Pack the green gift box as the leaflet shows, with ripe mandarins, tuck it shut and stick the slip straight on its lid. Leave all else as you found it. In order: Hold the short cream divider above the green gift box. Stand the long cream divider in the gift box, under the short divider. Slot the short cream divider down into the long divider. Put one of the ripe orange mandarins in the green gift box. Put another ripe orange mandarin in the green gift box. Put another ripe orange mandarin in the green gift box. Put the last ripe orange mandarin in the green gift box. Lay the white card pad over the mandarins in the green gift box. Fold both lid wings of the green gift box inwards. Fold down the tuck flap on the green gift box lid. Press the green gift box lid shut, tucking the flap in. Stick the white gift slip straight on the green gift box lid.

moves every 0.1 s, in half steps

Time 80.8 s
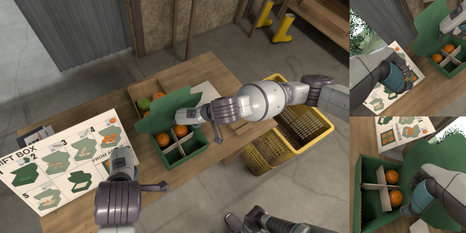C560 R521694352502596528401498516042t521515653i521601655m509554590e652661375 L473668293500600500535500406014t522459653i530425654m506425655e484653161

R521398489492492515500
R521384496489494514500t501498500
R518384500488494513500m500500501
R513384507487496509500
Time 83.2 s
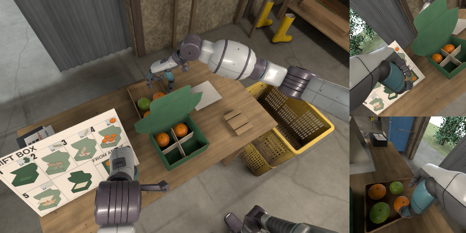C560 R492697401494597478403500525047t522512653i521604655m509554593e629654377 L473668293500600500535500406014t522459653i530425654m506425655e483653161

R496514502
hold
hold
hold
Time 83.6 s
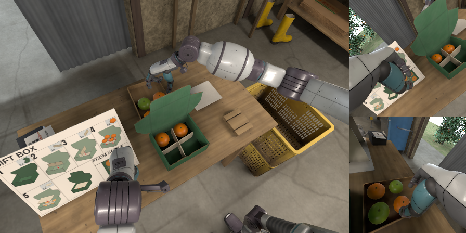C560 R491699402494597478403500525047t522512653i521604655m509554593e629655376 L473668293500600500535500406014t522459653i530425654m506425655e484653161

R498522501500508500500
R496540502500514500500
R496558500500514500500
R496554500
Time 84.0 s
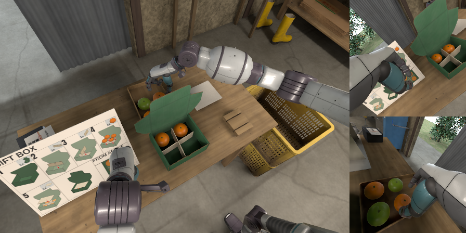C560 R491705402493597479405500532047t522512653i521604655m509554593e629658375 L473668293500600500535500406014t522459653i530425654m506425655e484653161

R497552499502504499500
R500546500
R498534501
R498524501
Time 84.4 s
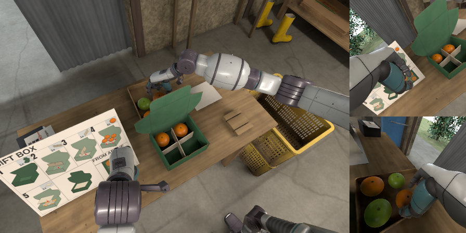C560 R490715402493598479406501533047t522512653i521604655m509554593e628661372 L473668293500600500535500406014t522459653i530425654m506425655e484653161

R496514502
R498514501
hold
hold
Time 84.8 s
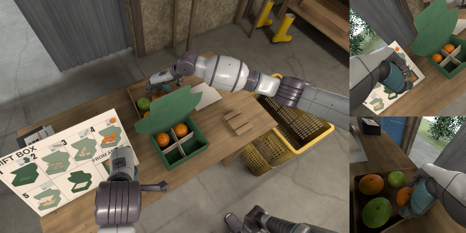C560 R490717402493598479406501533047t522512653i521604655m509554593e627661371 L473668293500600500535500406014t522459653i530425654m506425655e484653161

hold
Rt500503500i501497500
Rt500507500i501493500
Rt499510500i500490500
Rt499505500i500490500
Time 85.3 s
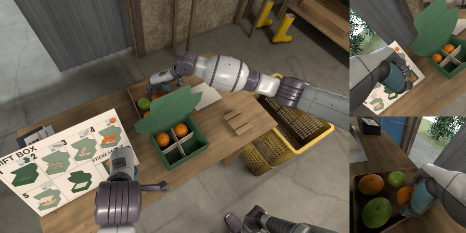C560 R490717402493598479406500533040t521516654i521599655m509554593e627661371 L473668293500600500535500406014t522459653i530425654m506425655e484653161

Rt500501500i500498500
Rt501505499i501495499m500500497
Rt501508499i501494499m500499496
Rm500500496
Rt501509499i501491499m500500496
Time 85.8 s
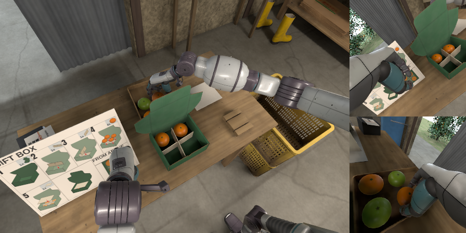C560 R490717402493598479406500533039t521517653i521598654m509554589e627661371 L473668293500600500535500406014t522459653i530425654m506425655e484653161

Rm500500496
Rm500500496
Rm500500496
hold
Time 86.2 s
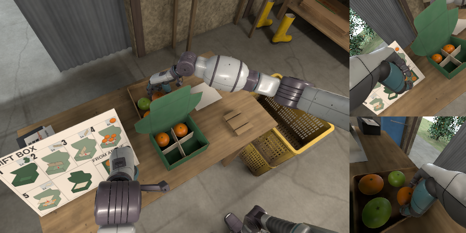C560 R490717402493598479406500533038t522517653i521597654m509554584e627661371 L473668293500600500535500406014t522459653i530425654m506425655e484653161

R500496500i501492500m500500496
R500476500
R500454500e508482516
R500432500m500502498e508474520
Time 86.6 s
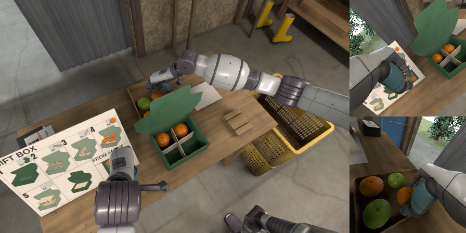C560 R490713402493598480406500534038t522517653i522597655m509554580e628660373 L473668293500600500535500406014t522459653i530425654m506425655e483653161

R503424496e508474520
R503412487498496501500e508474520
R504402478498494501500e509470522
R508394467
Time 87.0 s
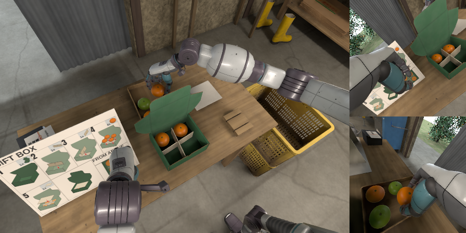C560 R490696400493598479405500532039t522517653i522597655m509556578e630655377 L473668293500600500535500406014t522459653i530425654m506425655e483653161

R510390463500496500500
R510392459500496500500
R510394454499494498500
R512394453
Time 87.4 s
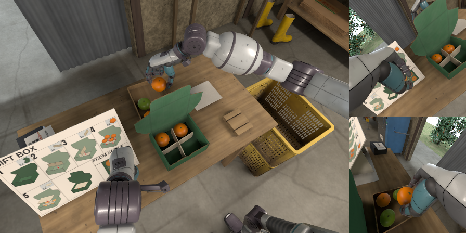C560 R492675392493598479404499529039t522517653i522597655m509556578e631649381 L473668293500600500535500406014t522459653i530425654m506425655e484653161

R513394451499496498500e499462521
R515398445497496499500e498464519
R515398441e495464516
R517406433497496499500
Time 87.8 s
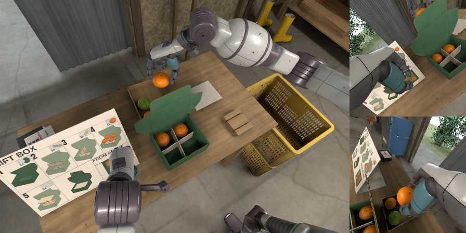C560 R495654381494598479404500527039t522517653i522597655m509556578e631642384 L473668293500600500535500406014t522459653i530425654m506425655e483653161

R519410427500496500500
R521422418500496500500
R522436410499496498500
R525466400499496498500
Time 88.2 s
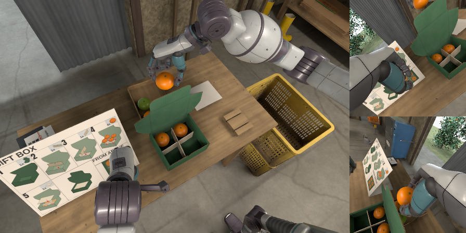C560 R500639365494598479403499525039t522517653i522597655m509556578e630638386 L473668293500600500535500406014t522459653i530425654m506425655e484653161

R527494394497496499500
R527532399497496499500
R523558409
R519582423e520548481
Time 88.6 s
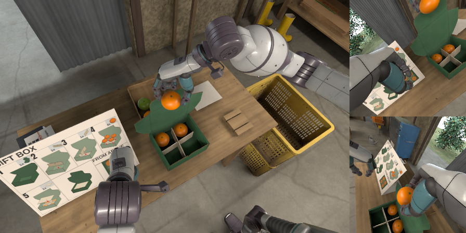C560 R505643345495598479403500523039t522517653i522597655m509556578e631643383 L473668293500600500535500406014t522459653i530425654m506425655e484653161

R517592433500498500500
R516600444
R515604450497498499500
R512608458
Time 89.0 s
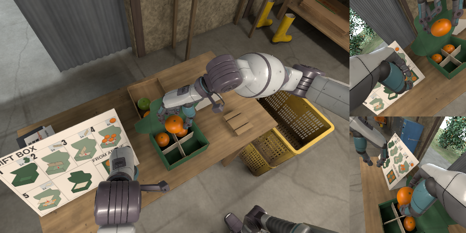C560 R508662333495598478402500522039t522517653i522597655m509556578e636654378 L473668293500600500535500406014t522459653i530425654m506425655e483653161

R509608461
R509608469
R509602473
R506586481e527532477
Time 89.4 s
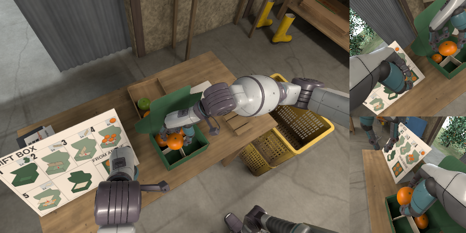C560 R510684327496597478402501522039t522517653i522597655m509556578e642665372 L473668293500600500535500406014t522459653i530425654m506425655e483653161

R503564489
R503534496
R502514499
hold
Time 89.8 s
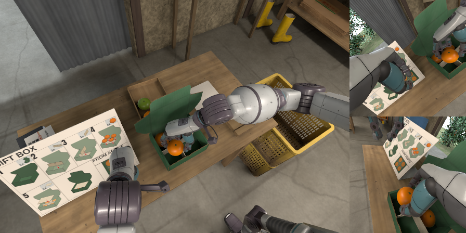C560 R510693325495597478402500522039t522517653i522597655m509556578e644668369 L473668293500600500535500406014t522459653i530425654m506425655e484653161

hold
hold
R500520500496494502500
R501540502492490502500
R503552501491492500500
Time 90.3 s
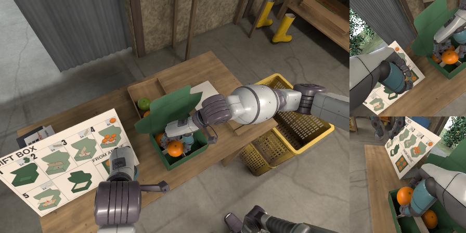C560 R510696325496597475402500518039t522517653i522597655m509556578e646669369 L473668293500600500535500406014t522459653i530425654m506425655e484653161

R501546502494496501500
R500544500496498502500
R502542499
R502538499
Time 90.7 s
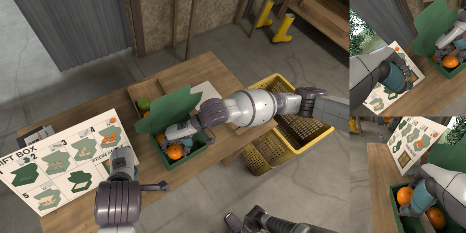C560 R510705325496596472401500516039t522517653i522597655m509556578e649672367 L473668293500600500535500406014t522459653i530425654m506425655e484653161

R500536500t500506500i501493499
R500524500t500502500i500498500
R500518500t499501500i500501500
Rt499500500i500502500
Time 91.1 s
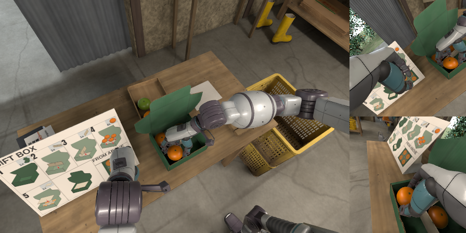C560 R511708325496596472401501516040t523516653i522598655m509556578e649672366 L474668293500600500535500406014t522459653i530425654m506425655e484653161

R499516498t499499500
Ri500502500
R501512497
R502494499t498499500
